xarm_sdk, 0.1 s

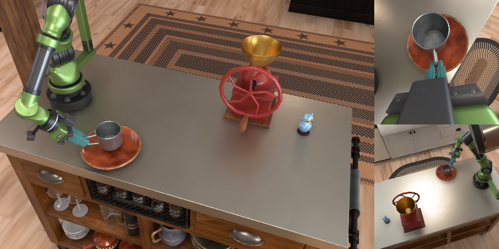R 211 -237 71, 44 37 -82, 64 -77 0, 7. Camera 788 -896 927, -23 68 -69, 94 33 1
arm.set_servo_cartesian([210.8, -237.3, 71.5, 179.8, -35.1, 40.2])
arm.set_gripper_position(64)

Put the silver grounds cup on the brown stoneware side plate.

arm.set_servo_cartesian([210.8, -237.3, 60.5, 179.8, -35.2, 40.1])
arm.set_gripper_position(0)
